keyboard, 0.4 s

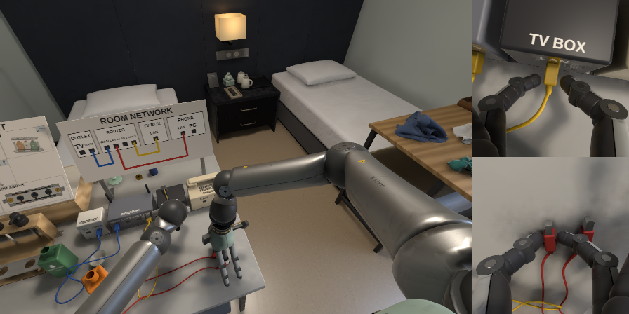R -60 742 330, -12 99 -7, 50 -1 -87, 14, tips 0 -17 145, 23 102 130, 0 15 146, -23 103 129. L -227 709 458, -24 82 52, 92 1 40, 21, tips 0 20 145, 23 -102 130, 0 -18 146, -23 -103 128. Base. Camera 1541, 0 68 74, 100 0 0

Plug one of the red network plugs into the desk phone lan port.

R> x14 thumb 0 20 -9 index 0 -8 6 middle 0 -28 -15 ring 0 -6 5 L> ring 0 2 1
